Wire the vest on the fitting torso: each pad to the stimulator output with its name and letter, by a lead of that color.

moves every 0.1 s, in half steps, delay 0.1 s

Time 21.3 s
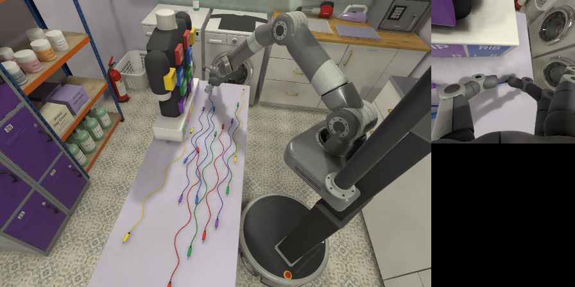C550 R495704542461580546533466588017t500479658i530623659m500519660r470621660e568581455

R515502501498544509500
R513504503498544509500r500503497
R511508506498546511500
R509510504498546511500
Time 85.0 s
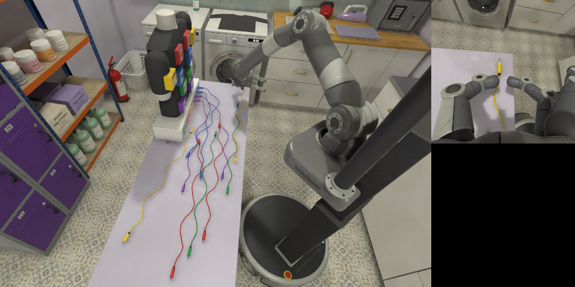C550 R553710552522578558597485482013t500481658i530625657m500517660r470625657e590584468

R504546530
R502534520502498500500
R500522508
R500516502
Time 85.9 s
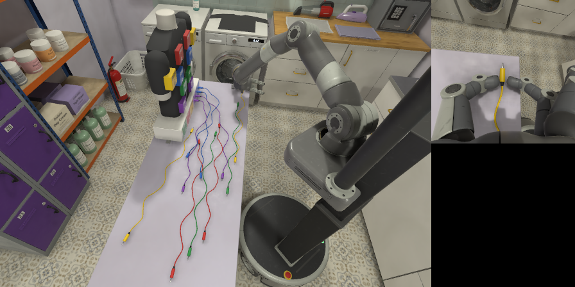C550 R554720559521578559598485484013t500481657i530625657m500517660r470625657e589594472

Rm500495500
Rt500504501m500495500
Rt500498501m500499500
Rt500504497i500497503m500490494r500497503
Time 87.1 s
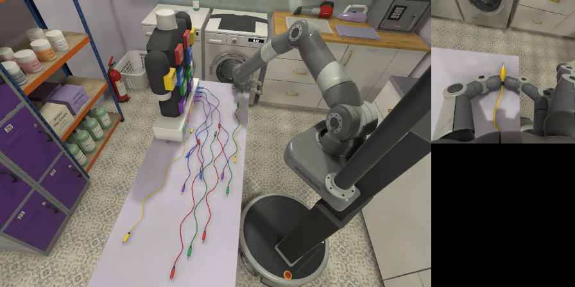C550 R554719558520578559598485486004t500484658i530611668m500512660r470611668e590593472

R459454449508462490500t500508495i500492505m500487492r500492505
R452462436508458488500t500510494i500492505m500484490r500492505
R449470431508456488500t500512493i500493503m500481488r500494503e495456477
R447476429508456488500t500514492i500496502m500479486e500464480
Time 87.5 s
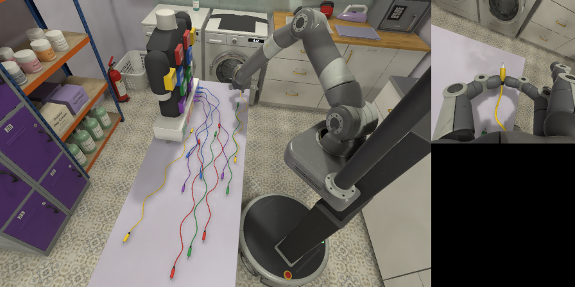C550 R545710548509574567597479511004t500484658i530601674m500512661r470601674e589581466

R447482429508456488500t500515490m500476484e496472482
R442486426508456490500t500517488i500497501m500474481r500498501e494476483
R440488427506456491500t500518488i500498501m500473480r500497501e493482485
R440492429508456488500t500519488m500471480e494486489
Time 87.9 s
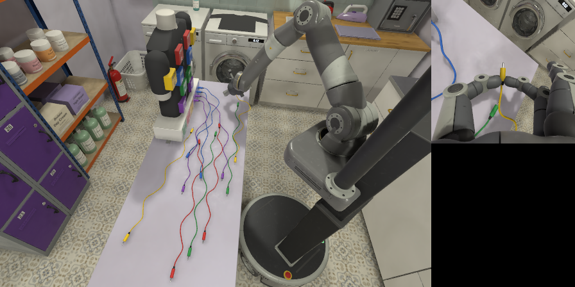C550 R533705532491569572586469541004t500485658i530597676m500512661r470598675e588574462

R439496431508456488500i500499500
R435500434506456491500
R432502437508456490500
R428504437508456490500
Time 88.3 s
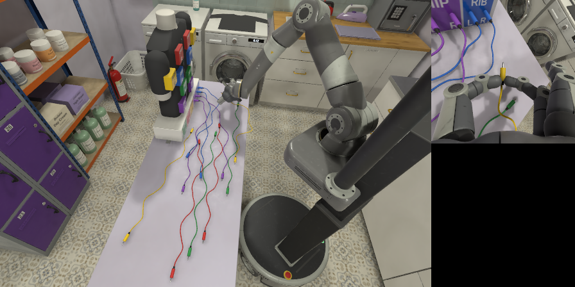C550 R518704516473567569564459565003t500485659i530594676m500512661r470595676e586572460

R423510443506454489500
R420514449506454489500e480518502
R418518460508456490500
R421520474507460492500
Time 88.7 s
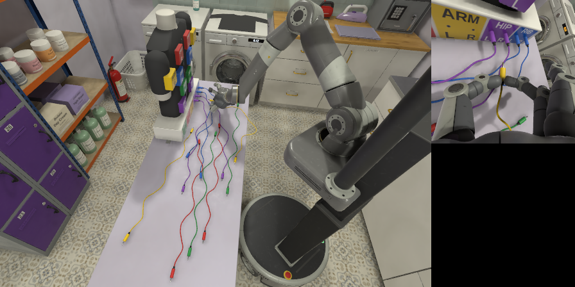C550 R501706503456566561535450579003t500485659i530594676m500512662r470595676e580574459

R431518484505470493500
R450514494502484498500
R469510500500494500500
R489504504500498500500
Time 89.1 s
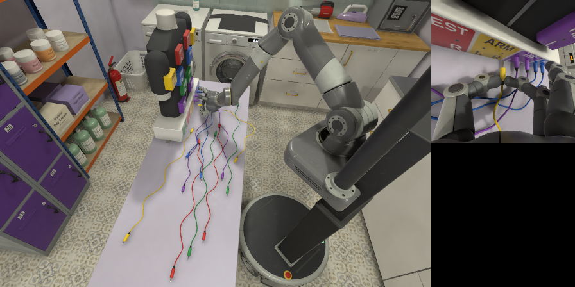C550 R486710499447566553514446583003t500485659i530594676m500512662r470595676e574579459

Rt500516489i500499501m500475482r500498501
Rt500512492i500495502m500480487r500495502
Rt500509494m500485491
R498500500i500498501m500484490r500498500
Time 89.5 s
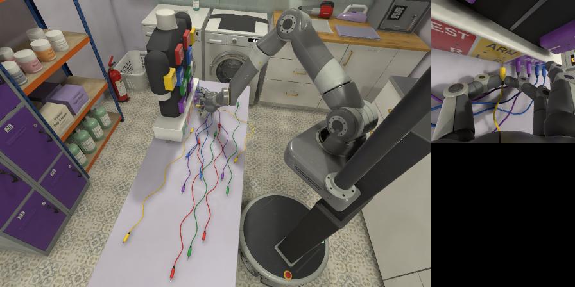C550 R484710499447567552513446583003t500485659i530593677m500512662r470593677e573580459

R494500501500500502500i500502499r500502499
R492500502
R495500503
R492498502500502500500
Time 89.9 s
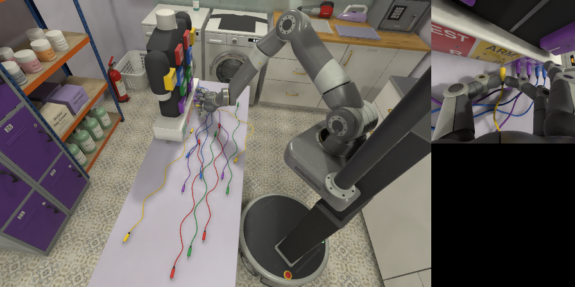C550 R483710499446566552514446583003t500485659i530592677m500512662r470592677e573581459

R488498500i500502499r500502499
R488500500
R495500503
hold
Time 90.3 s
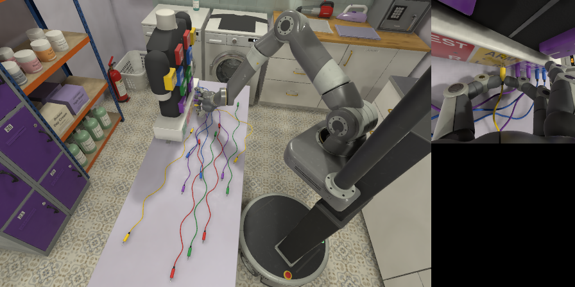C550 R481710500447566553514446583003t500485659i530594676m500512662r470594676e571581458

R496498501t500512492m500481488
Rt500510494m500484490
R496500501t500512493m500481488
Rt500514491m500479485
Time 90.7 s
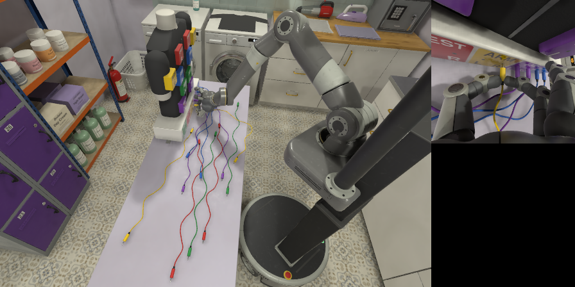C550 R481710500447566553514446583003t500485659i530594676m500512662r470594676e571581458

Rt500515490m500476483
Rt500517488m500473480
R494498501t500519487m500471478
R490498502t500520486m500470477
R488498502
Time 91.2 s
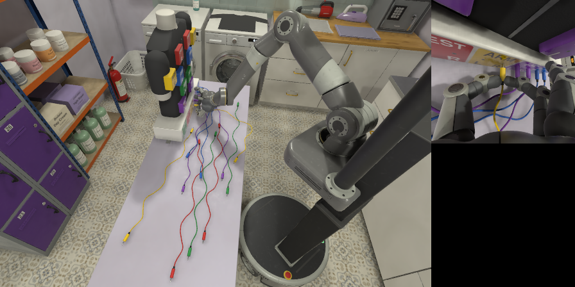C550 R481710500447566553514446583003t500485659i530594676m500512662r470594676e571581458

hold
R494500501
R496498501
R500498500
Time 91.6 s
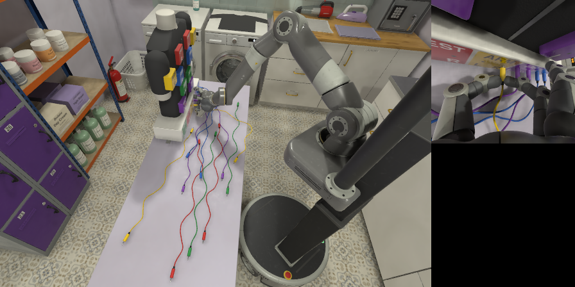C550 R480710500447566553514446583003t500485659i530594676m500512662r470594676e570582457

hold
Rt500518487m500471478r500499500
Rt500515490i500497502m500476483r500497502
Rt500512492i500494503m500481487r500494503
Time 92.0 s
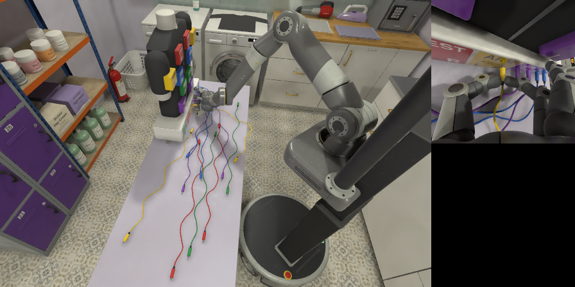C550 R480710500446566553514446583003t500485659i530594676m500512662r470594676e570581458

Rt500511493i500496502m500483489r500497502
Rt500506497i500500499m500491495r500499500
R500500500t500501500i500504498m500499500r500503498
Rt500498500m500501500
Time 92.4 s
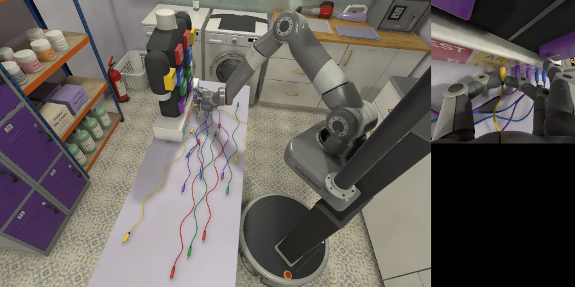C550 R480710500446566553514446583003t500485659i530590678m500512662r470590678e570581458

Rt500497500m500503500
Rt500495500m500505500
Ri500509496m500506499r500510496
Rt500498499i500519490m500504499r500516492
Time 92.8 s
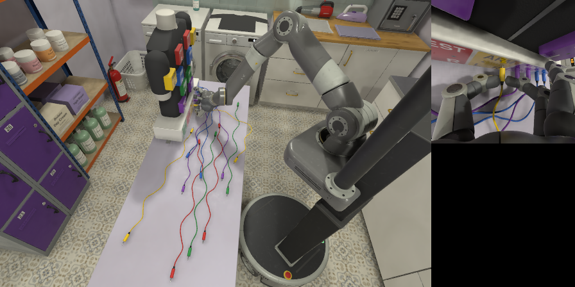C550 R480710500446566553514446583010t500482659i530594676m500515662r470593676e570582458

Ri500523487m500502499r500521488
Ri500518488m500500499r500519488
Ri500513490r500516488
R502502502500498500500i500506495r500511492
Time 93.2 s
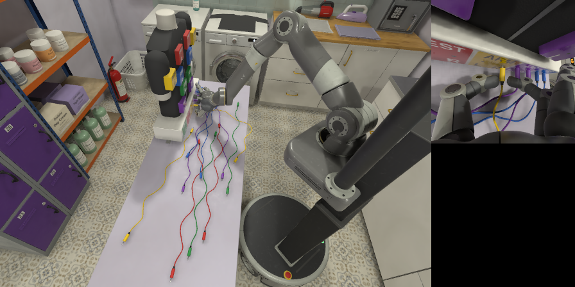C550 R480710500446566553514446583014t500480658i530617664m500517661r470613666e570582458

R507506505500496500500i500505496
R509510506500496500500i500505496r500503497
R510512508500496500500i500504496r500501499
R508510507
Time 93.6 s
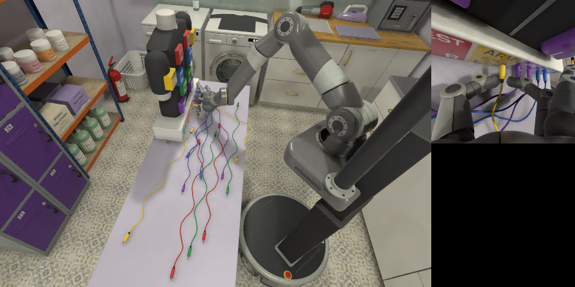C550 R481712501445566551512446583013t500481658i530621660m500517660r470623658e572583459

Ri500504497
Ri500503497
Ri500504496
Ri500502498
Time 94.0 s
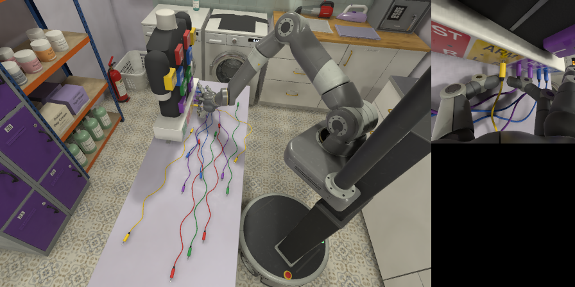C550 R482713502445566551512446583013t500481658i530623658m500517660r470625657e573584460

Rt500505500m500495500
hold
Rm500495500
Rt500504500m500495500
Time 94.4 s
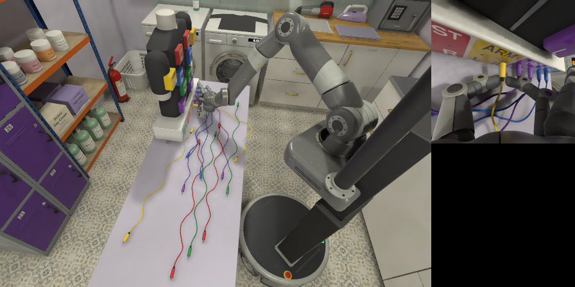C550 R482713502445566551512446583008t500483658i530625657m500514660r470625657e573584460

Rt500504500m500495500
Rt500499500m500499500
Rt500507496i500496504m500488493r500496503
Rt500514491i500493506m500477485r500493506
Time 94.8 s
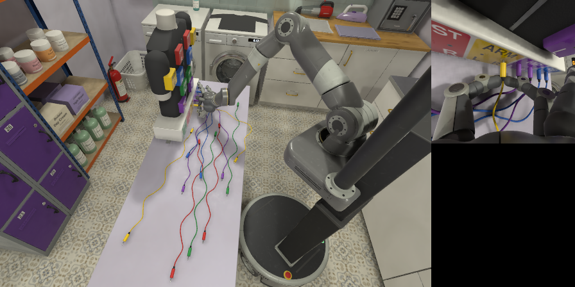C550 R482713502445566551512446583003t500485658i530625657m500511661r470624657e573584460

Rt500519487i500493506m500471478r500493506
Ri500492506r500492506
R500498500i500492506r500492506
R498496498i500492506m500472480r500492506
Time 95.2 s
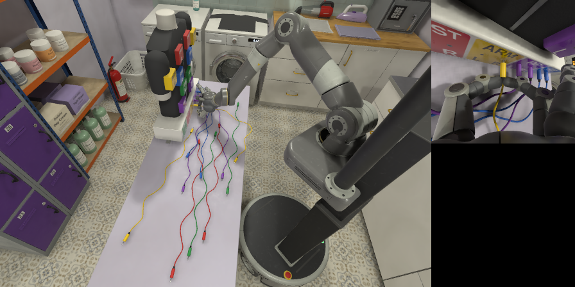C550 R482713502445566551512446583000t500487657i530617663m500509659r470616664e573584460

R492496500t500515491i500492505m500476484r500492505
R485496499t500512493i500492505m500481488r500492505
R479498498i500492505m500480487r500492505
R473498497t500514492i500492505m500477485r500492505
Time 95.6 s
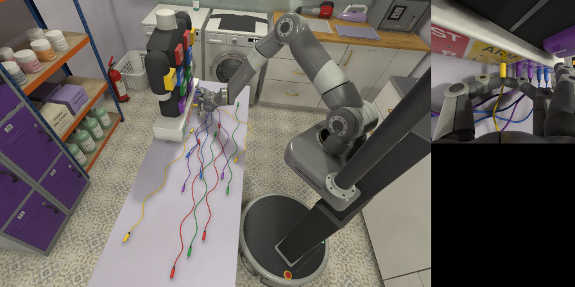C550 R481713502445566551512446583000t500487657i530607670m500509659r470606670e572584460

R471498496t500516490i500492505m500474482r500492504
R473498497t500518489i500494503m500472480
R473496496
Rt500517490i500499500m500472481r500496501
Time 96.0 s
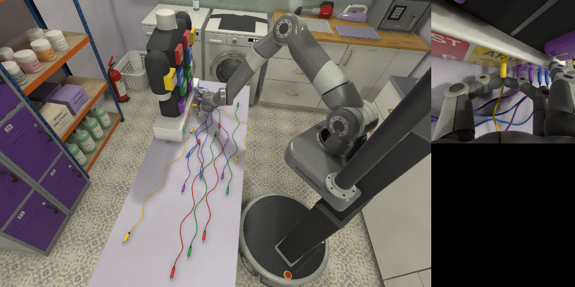C550 R480713502445566551512446583000t500487656i530598675m500509659r470598675e570584459

R481496496i500498500
R498494498
R504494499i500497501
R504496499
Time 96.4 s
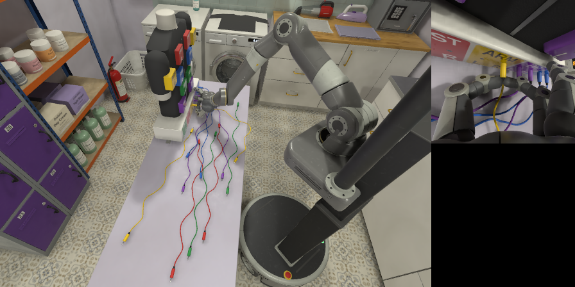C550 R480713502445566551512446583000t500487657i530596675m500509659r470594676e571584460

R502496500
hold
R502496500
Rt500516490i500503499m500475482r500503499
Rt500507495i500514493m500487491r500512494
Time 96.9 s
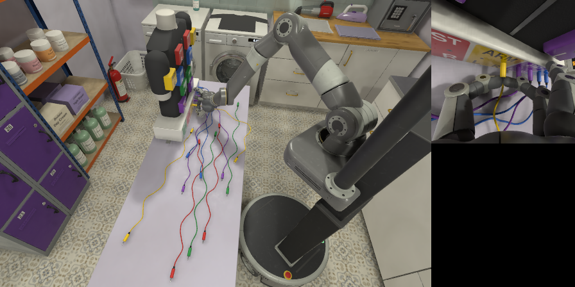C550 R480713502445566551511446583000t500487657i530595676m500509659r470594676e571584460

Rt500497499i500521488m500502498r500522488
Rt500494500i500516490m500508500r500521487
R502500498t500494500i500516489m500509500r500516489
Rt500495501i500513490m500508501r500512490
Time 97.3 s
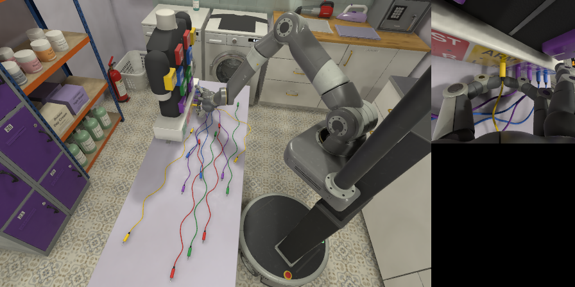C550 R480712502445566551512445583002t500485657i530610669m500510659r470609669e572583459

Rt500498501m500503501
R500500500
R505494495m500499500
R513486483
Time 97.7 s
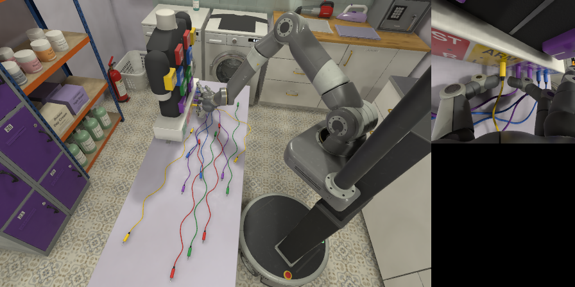C550 R481712502445566551512446583015t500480658i530624657m500518660r470623657e572583460

R519478461500498500500r500501500
R519472435500496500500e514464487
R514474411498496498500e504462479
R507478394498496498500
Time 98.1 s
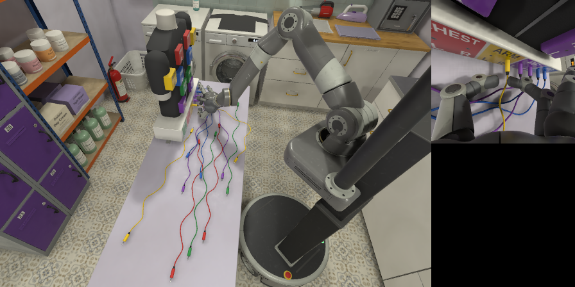C550 R484708493444566550510446583014t500480658i530625657m500518660r470626656e574578458

R499482386498492498500
R490486384498490498500
R484490385498490498500
R480494384497488496500
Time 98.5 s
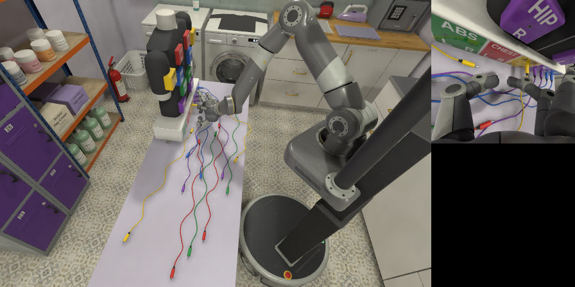C550 R484704469442567546506447585014t500480658i530625657m500518660r470625657e571571451

R476498384495486497500
R472498387495486497500e469496468
R471500388495484497500
R467500388493482497500
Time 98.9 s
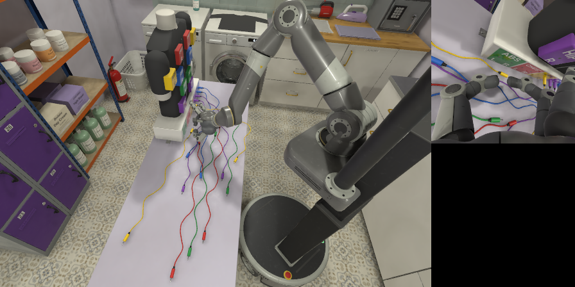C550 R479703443439570538496449586014t500480658i530625657m500518660r470625657e563569443

R465502389493480495500
R463504391493478495500
R459504392493476495500e470510472
R459504392493476495500e470512474
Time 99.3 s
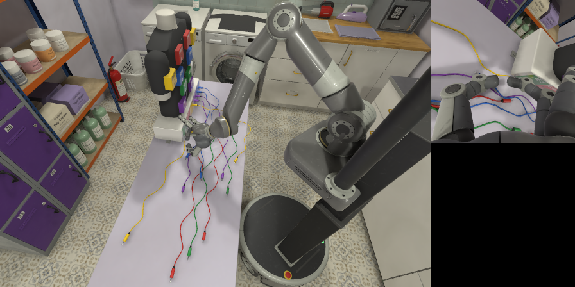C550 R471703419437573526482453587014t500480658i530625657m500518660r470625657e555569434

R457504392491474496500
R455504393491472496500
R454506395491470496500
R452506396491470494500
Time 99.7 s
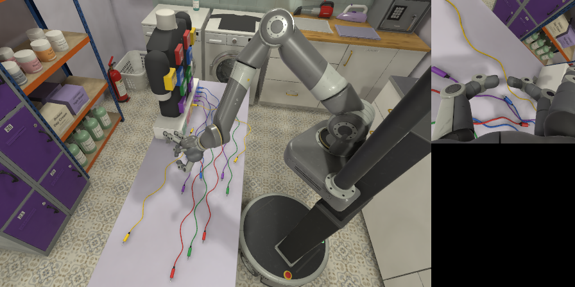C550 R462705394436576509464459584014t500480658i530625657m500518660r470625657e548572427

R450506398489468494500
R450504398489466494500
R451504400489464494500
R448506398489464494500
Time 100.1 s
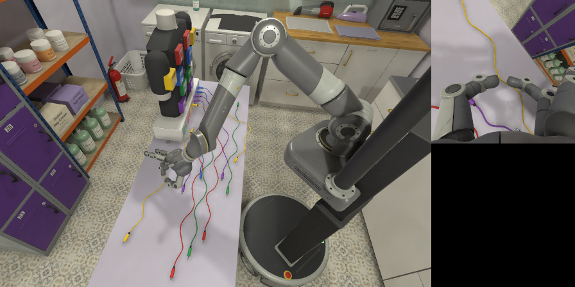C550 R451706371440579488442467575014t500480658i530625657m500518660r470625657e541575418

R446506399489462494500
R444504399489460494500
R443504402486460493500
R443504404486460493500
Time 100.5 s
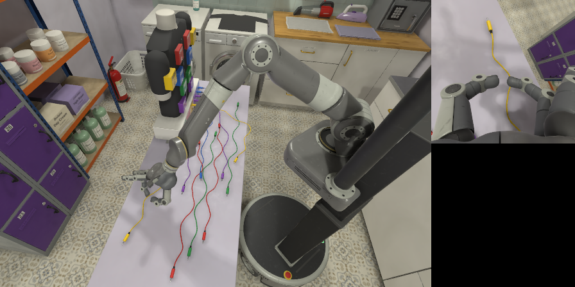C550 R439708347451580465422476557014t500480658i530625657m500518660r470625657e533579400

R449506413489464494500
R460510427491472496500
R473508448496484499500
R487504478498494500500
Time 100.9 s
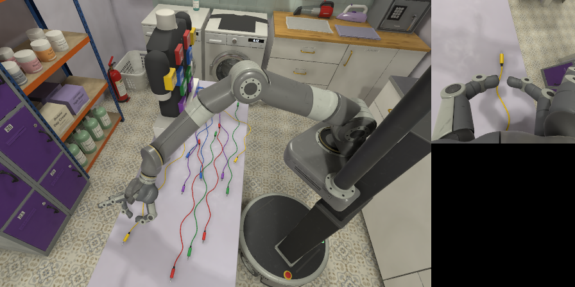C550 R429709327467578447408485535014t500480658i530625657m500518660r470625657e526593385

R495500497
hold
hold
hold
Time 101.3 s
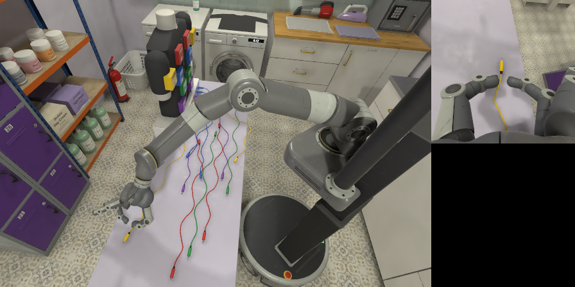C550 R427710324469578446407485533014t500480658i530625657m500518660r470625657e525596382

R492520481
R482542465
R482546465
R487534478
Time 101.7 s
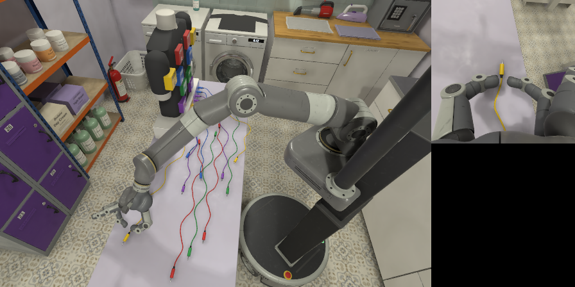C550 R425714320469578446407486533014t500480658i530625657m500518660r470625657e523602379

R494522491
R500516498
R502510498
R500502500
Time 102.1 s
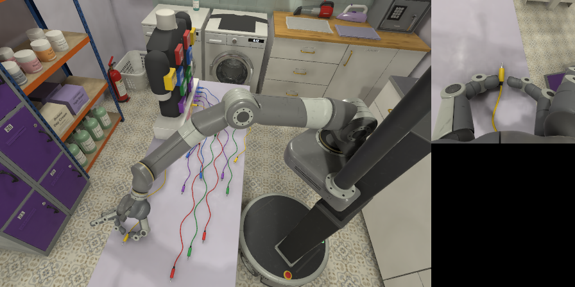C550 R423720317469578446407485533014t500480658i530625657m500518660r470625657e522609377

hold
hold
R500502502t500504500m500495500
R501502504
Rt500504500m500495500
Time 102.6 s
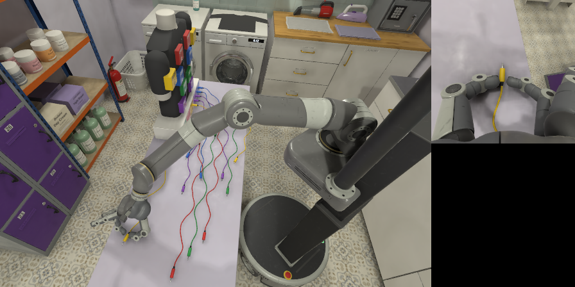C550 R423720317469578446407485533012t500481658i530625657m500517660r470625657e522609377

Rt500504500m500495500
Rm500495500
Rt500501499i500499500m500495498r500499500
Rt500508495i500496503m500485490r500496503
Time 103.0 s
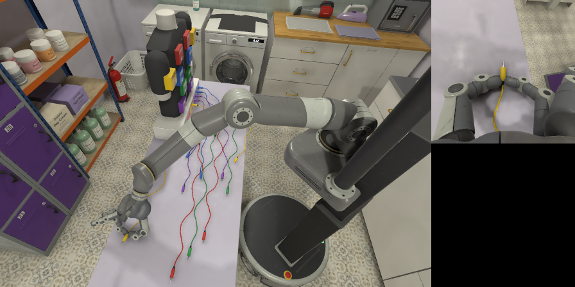C550 R423720318468578446407485533004t500485658i530625657m500513661r470625657e522608377

Rt500514490i500493506m500476482r500493506
Rt500516489i500492506m500474480r500492506
R500498500t500518489i500492506m500472480r500492506
R500482500t500516490i500492506m500474482r500492506
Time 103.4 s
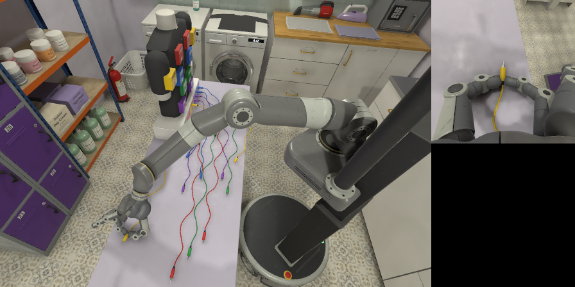C550 R423720318468578446407485533004t500485658i530617663m500512660r470617663e522609377

R499462496i500492505m500475483r500492505
R494440479t500513492i500492505m500480487r500492505
R488424460t500509494i500492505m500485491r500492505e511464463
R489410447498502500500i500492505m500484491r500492505e517452456
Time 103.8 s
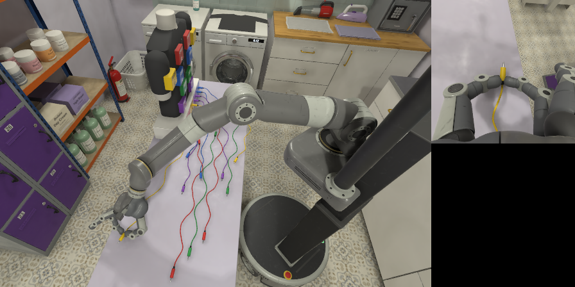C550 R422711315468578446407485533004t500485658i530608669m500512661r470608669e523603376

R497398447496504503500i500492505r500492505
R513388463496508503500t500511493i500491504m500482489r500491504
R525382481495512503500i500493503r500493504
R530380488493512506500t500509494i500495502m500484490r500494502
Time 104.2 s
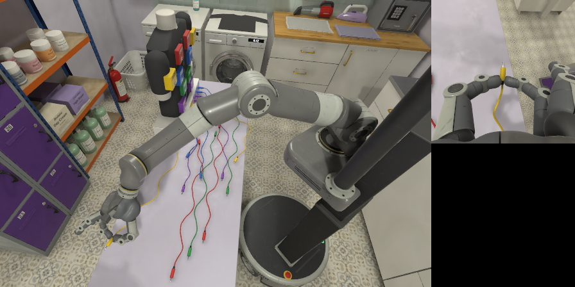C550 R423688305464576445409484538004t500485658i530598675m500512661r470598675e528589369

R533382491493512506500t500511493i500497501m500482488
R535382491495512503500t500513492m500479486
R535384491495512503500t500511493m500482488
R533384491493512506500t500513492m500479486
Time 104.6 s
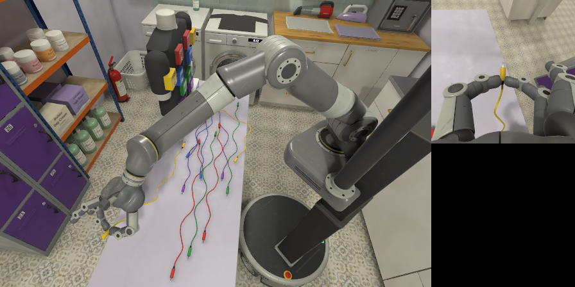C550 R430662303456571446414483548004t500485658i530594676m500512661r470594676e540567371

R533384491493512506500t500515491m500477484
R535382491493512504500t500516489i500501500m500474482r500501500
R534382489493512504500t500518488m500472479
R533382491495512505500
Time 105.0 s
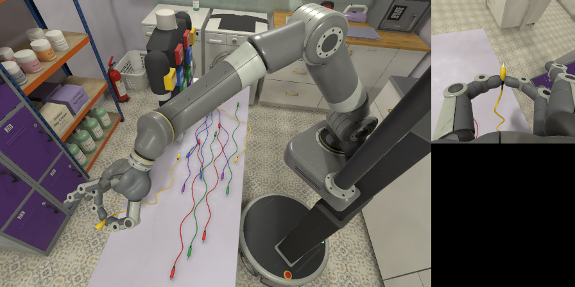C550 R437636301448566447420483557004t500485658i530594676m500512661r470594676e555551371

R533384491495510505500
R533384491493512504500
R531392493493512504500
R520432496
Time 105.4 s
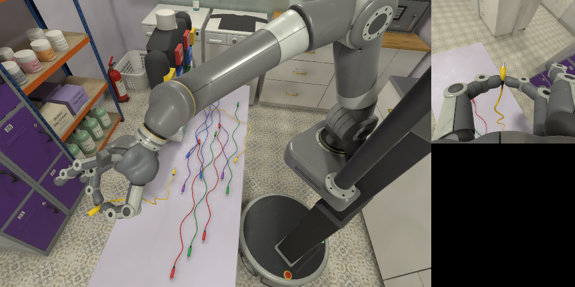C550 R444610299440561448426483565004t500485658i530595676m500512661r470595676e572539369

R506478499500502502500
hold
Rt500515490i500498501m500476484r500498501
Rt500512493i500495502m500481488r500495502
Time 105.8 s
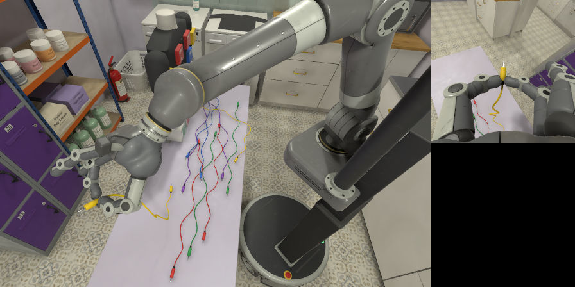C550 R445605299439560449428483567004t500485658i530595676m500512661r470595676e577537369

Rt500508495m500486492
Ri500498501r500498501
R502500500i500502499r500502499
R502500502
